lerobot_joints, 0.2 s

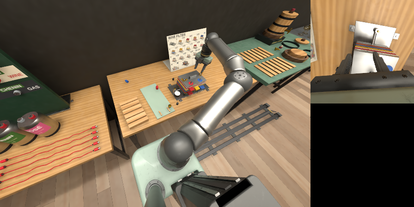R joints -102 -70 -101 63 -68 90 -122, 484 -484 138, 0 0 -100, -97 -25 0, 53. Torso joints 498. Base. Camera -3 121 677, 51 -23 -83, -41 -91 0
{"j1.pos": -101.9, "j2.pos": -70.4, "j3.pos": -100.9, "j4.pos": 63.0, "j5.pos": -67.6, "j6.pos": 89.6, "j7.pos": -121.6, "grip.pos": 48, "t1.pos": 498.0, "forward.pos": 0.0, "left.pos": 0.0, "turn_left.pos": 0.0}

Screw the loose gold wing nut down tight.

{"j1.pos": -98.0, "j2.pos": -69.5, "j3.pos": -100.3, "j4.pos": 67.8, "j5.pos": -67.4, "j6.pos": 88.6, "j7.pos": -120.9, "grip.pos": 48, "t1.pos": 498.0, "forward.pos": 0.0, "left.pos": 0.0, "turn_left.pos": 0.0}
